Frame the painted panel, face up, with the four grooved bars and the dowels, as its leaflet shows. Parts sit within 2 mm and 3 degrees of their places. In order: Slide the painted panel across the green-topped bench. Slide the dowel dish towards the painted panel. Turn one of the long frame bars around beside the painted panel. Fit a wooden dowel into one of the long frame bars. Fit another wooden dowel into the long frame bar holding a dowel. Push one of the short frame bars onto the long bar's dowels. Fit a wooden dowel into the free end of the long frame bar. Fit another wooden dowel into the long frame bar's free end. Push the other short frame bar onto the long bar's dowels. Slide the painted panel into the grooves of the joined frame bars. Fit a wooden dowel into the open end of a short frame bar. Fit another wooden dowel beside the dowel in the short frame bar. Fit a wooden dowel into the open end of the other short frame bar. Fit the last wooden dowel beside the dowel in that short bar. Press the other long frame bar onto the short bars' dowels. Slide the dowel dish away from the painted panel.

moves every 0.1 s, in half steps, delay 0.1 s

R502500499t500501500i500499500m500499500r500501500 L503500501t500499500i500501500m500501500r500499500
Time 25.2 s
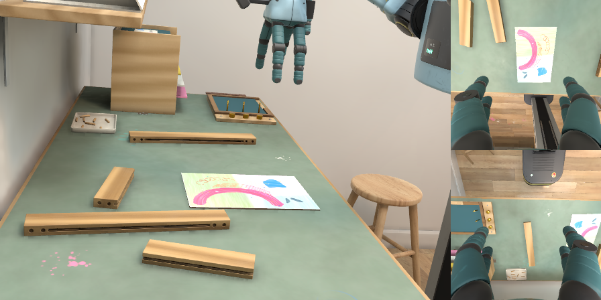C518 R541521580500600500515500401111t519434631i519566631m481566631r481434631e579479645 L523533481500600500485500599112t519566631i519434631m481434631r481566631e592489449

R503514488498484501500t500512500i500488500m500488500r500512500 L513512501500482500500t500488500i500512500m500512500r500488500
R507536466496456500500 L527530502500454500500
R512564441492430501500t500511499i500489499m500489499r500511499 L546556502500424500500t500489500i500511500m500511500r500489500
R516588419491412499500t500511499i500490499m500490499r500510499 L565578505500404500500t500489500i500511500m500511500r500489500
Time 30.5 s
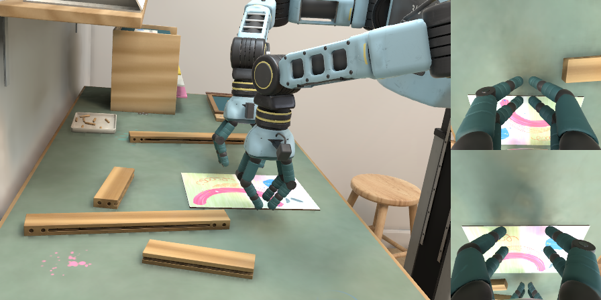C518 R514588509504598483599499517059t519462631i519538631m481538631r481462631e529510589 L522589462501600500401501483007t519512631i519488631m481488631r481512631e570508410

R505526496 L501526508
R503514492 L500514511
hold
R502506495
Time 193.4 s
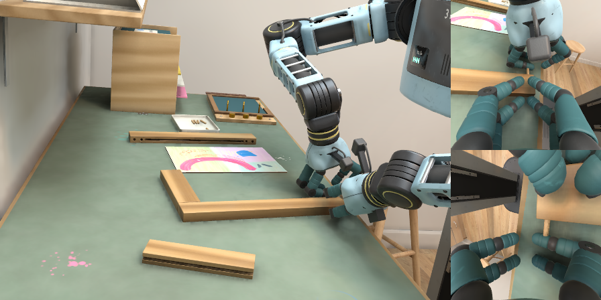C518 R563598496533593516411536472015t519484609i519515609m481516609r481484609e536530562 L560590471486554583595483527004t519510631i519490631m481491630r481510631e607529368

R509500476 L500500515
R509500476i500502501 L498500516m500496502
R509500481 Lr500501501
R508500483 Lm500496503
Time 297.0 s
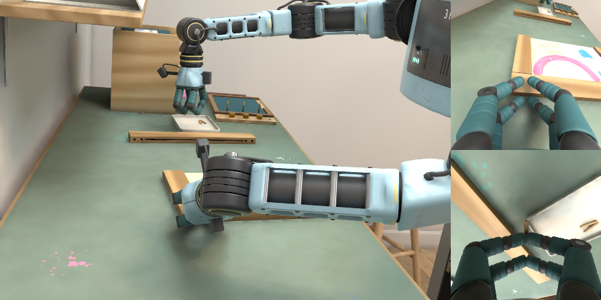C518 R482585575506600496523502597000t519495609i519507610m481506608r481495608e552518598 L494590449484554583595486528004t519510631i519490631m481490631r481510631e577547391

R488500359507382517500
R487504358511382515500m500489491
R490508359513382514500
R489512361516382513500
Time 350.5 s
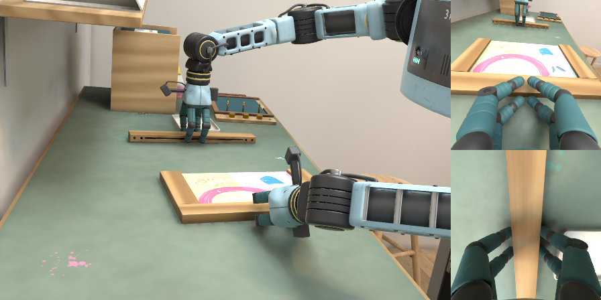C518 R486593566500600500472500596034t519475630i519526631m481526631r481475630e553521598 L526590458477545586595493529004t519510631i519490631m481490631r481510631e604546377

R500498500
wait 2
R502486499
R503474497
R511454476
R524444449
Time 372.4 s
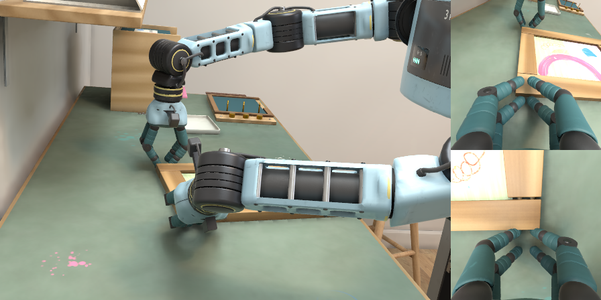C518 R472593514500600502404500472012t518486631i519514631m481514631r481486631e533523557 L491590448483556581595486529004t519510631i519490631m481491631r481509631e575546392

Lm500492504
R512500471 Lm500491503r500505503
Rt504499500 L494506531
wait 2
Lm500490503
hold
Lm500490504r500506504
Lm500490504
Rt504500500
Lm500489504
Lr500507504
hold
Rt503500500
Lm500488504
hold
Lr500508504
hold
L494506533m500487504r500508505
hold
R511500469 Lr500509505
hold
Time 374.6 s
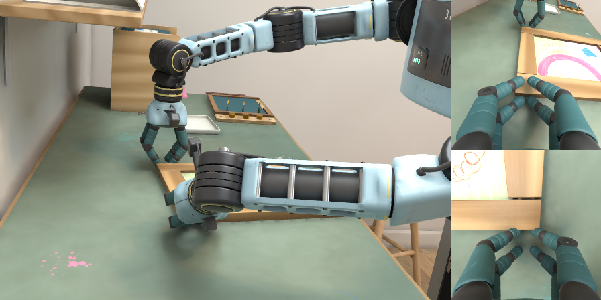C518 R472593514500600502404500471012t519486631i519514631m481514631r481486631e533523556 L491590448484556581595486529004t519510631i519490631m481491631r481509631e575546393

Rt503500499
Lm500487504r500510505
hold
Ri500497499 Lr500511505
L493506534m500486505
Rt503500500
R500500500500500500500 L500500500500500500500
Lr500511505
Lr500512505
Rt502501500
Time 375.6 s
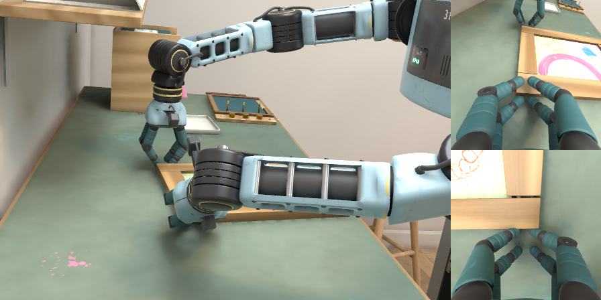C518 R472593514500600502404500471011t520485631i519513631m481514631r481486631e533523556 L491590447484557580595486529004t519510631i519490631m481489632r481511632e575546392

Ri500499500 Lm500488503
Rt502502500i500500499 Lr500508502
Ri500502500 Lm500489502r500506501
Rt501502500i500502501 Lm500490502
Rt500502500 Lm500491502r500505500
Lm500491502r500504500
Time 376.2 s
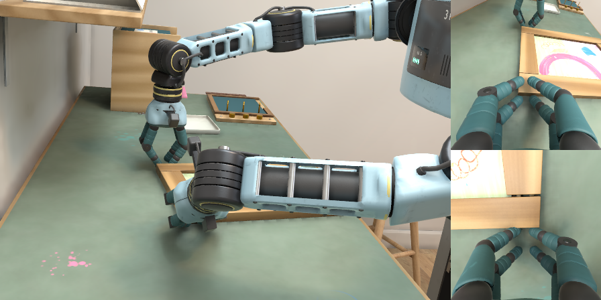C518 R472593514500600502404500471011t521486631i519513631m481514631r481486631e533522557 L491590447484557581595486529004t519510631i519490631m481488632r481513633e575546392

R502500499 Lm500492501r500503500
R501500506 L502502504r500501500
R517500519t500501499 L519492505m500493501
R544500536 L548474506m500494502r500499500
R582500550 L590462512502498499500m500497501
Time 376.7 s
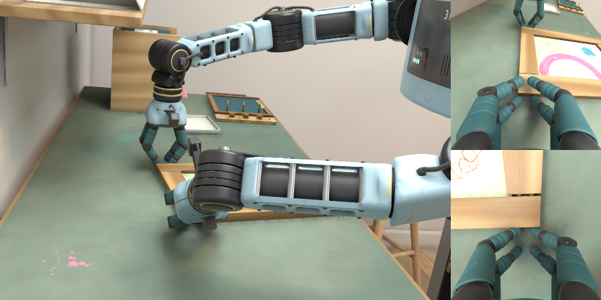C518 R472593515500600502404500471010t520487631i519514631m481514631r481486631e534522558 L491590447484557581595486529004t519510631i519490631m481485632r481514632e575546392

R619498560498500501500t499499500 L629458523504500498500m500503500r500497499
R646498562497500499500 L660468534m500507498r500496499
R661498562 L675478543506502498500m500507498r500497499
R667500559t499499500 L680490549
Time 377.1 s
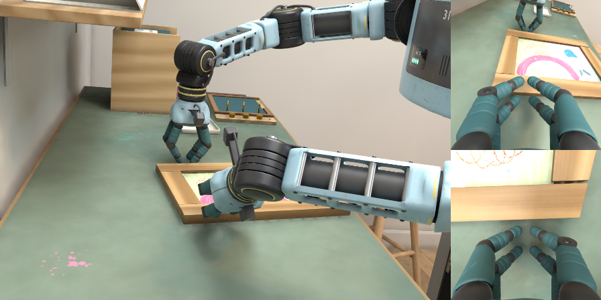C518 R487593522498600502404499471011t519487631i519514631m481514631r481486631e539522577 L507585450483556581594486530004t519510631i519490631m481485633r481512632e589545381

R669500558498500496500 L681496553506502498500m500503499
R664500554 L674504556
R658498548 L665508555506502498500
R639500541498500496500 L645514553
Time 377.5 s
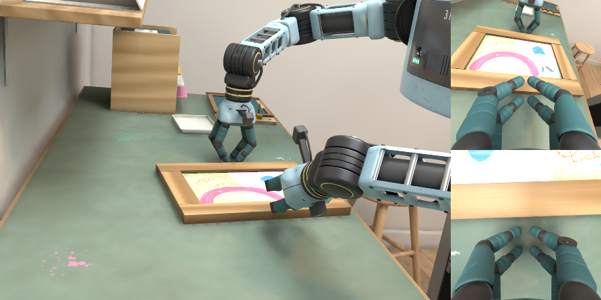C518 R512593531498600501404499471011t519486631i519514631m481514631r481486631e550520595 L535584457483555582594485530004t519510631i519490631m481489631r481510631e607537371

R620500531 L620518547506500498500
R596500522 L590524542
R579500512 L563528536
R557500506499500498500 L539526531
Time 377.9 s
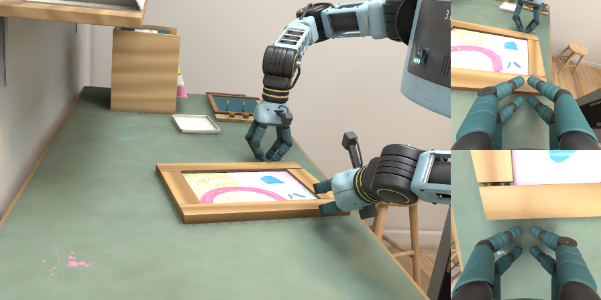C518 R532593537499600500404499471011t519486631i519514631m481514631r481486631e561519605 L555586465483553583594483530004t519510631i519490631m481490631r481510631e615531368

L519518524
L507514517
L501512508
hold
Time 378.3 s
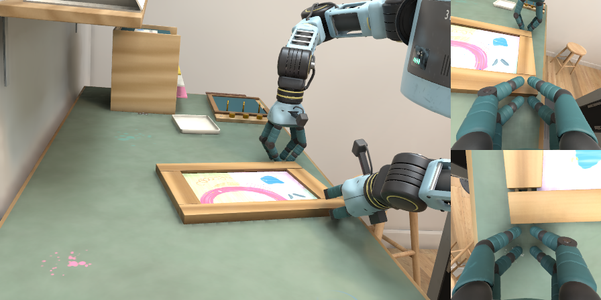C518 R539593538500600500404500471011t519486631i519514631m481514631r481486631e564519607 L560590469484553583594483529004t519510631i519490631m481490631r481510631e615534369

L501508502
hold
Lm500499501r500499500
hold
Lm500498502
hold
Lm500497502
hold
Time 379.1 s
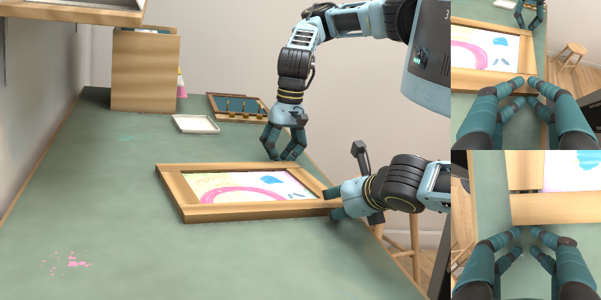C518 R539593538500600500404500471011t519486631i519514631m481514631r481486631e564519607 L559590470483553583594483529004t519510631i519490631m481492630r481509631e615535370

Lm500496502
hold
R500498500500498500500 Lm500495503
R497498499500496500500
R496498495 L503506503
R500500489 L503506507m500494503
R503500486500498500500 L502506510
R506500482 L501506513
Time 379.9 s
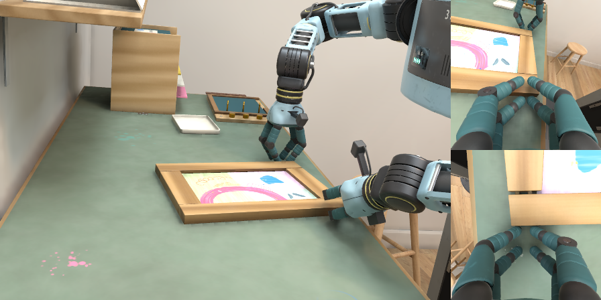C518 R539593537500600500405500470011t519486631i519514631m481514631r481486631e563519607 L559590469483553583594483529004t519510631i519490631m481492631r481509631e615535370

R507500482 L499506513m500493503r500501500
R508500479 L498506516
R509500476i500501500 Lm500492503
Rt501501501 L499506518
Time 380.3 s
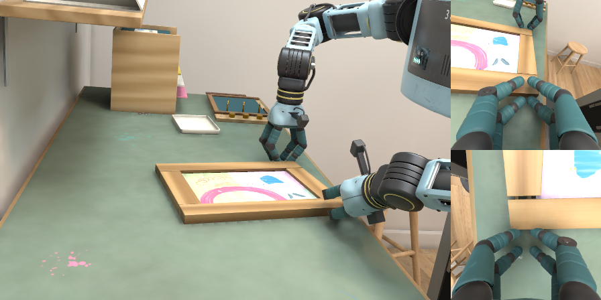C518 R539593536500600501405500470011t518486631i519513631m481514631r481486631e562520606 L559590470484554583594483529004t519510631i519490631m481492630r481509631e615535370

Lm500491504
Rt502501500
L498506516r500501502
Ri500501500 Lm500490505
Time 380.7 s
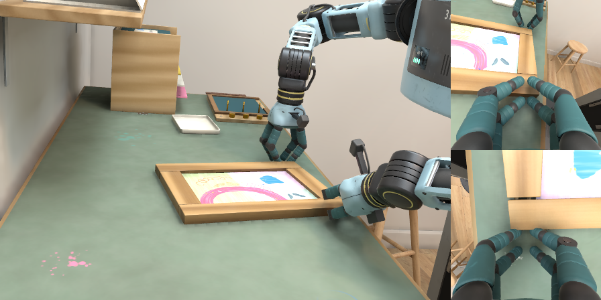C518 R539593535500600501405500470011t517486631i519514631m481514631r481486631e561520605 L559591470484555582594483529004t519510631i519490631m481492630r481509630e615535370

Rt503501500
hold
Lm500489505r500502502
hold
Rt503500500
Lm500488505
R508498479
R509498476 L497506519m500488506r500503503
Lm500487506
R511500474
R511500474i500502501 L496506521
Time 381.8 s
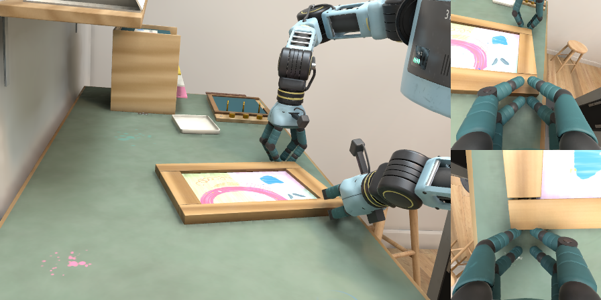C518 R539593535500600501405500470011t518486631i519514631m481514631r481486631e561520605 L559590470484555582594483529004t519510631i519490631m481492631r481509631e615535370

Rt503501499 Lm500486505r500504502
R511500474
Rt504500499
Lm500485506
Lr500505503
Lm500484506
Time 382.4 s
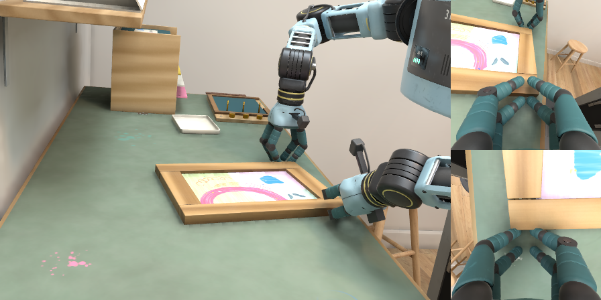C518 R539593535500600501405500470011t518486631i519514631m481514631r481486631e561520605 L559590470484555582594483529004t519510631i519490631m481492631r481509631e615535370

Rt504501500
hold
Lm500483506
hold
Rt504501500 Lm500482506r500506503
Ri500503501
hold
Lm500481506
L497506523r500507503
L495506524
L496506526m500480506
hold
L494506527
L495506528m500479506r500508503
